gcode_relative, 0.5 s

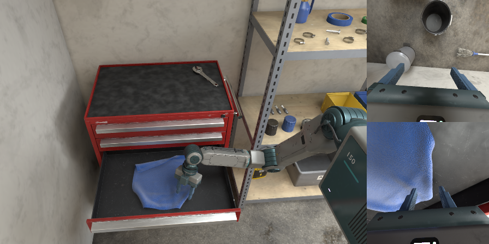R 561 -350 709, 20 28 -94, -81 59 0, 51. L 724 240 871, 0 0 -100, 0 100 0, 110. Camera 615 338 1779, -6 -74 -68, -100 8 0

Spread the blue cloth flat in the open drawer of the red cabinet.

T1 G91 G1 X-6.2 Y-4.0 Z-18.4 A0.1 B-0.1 C0.6 S50.8
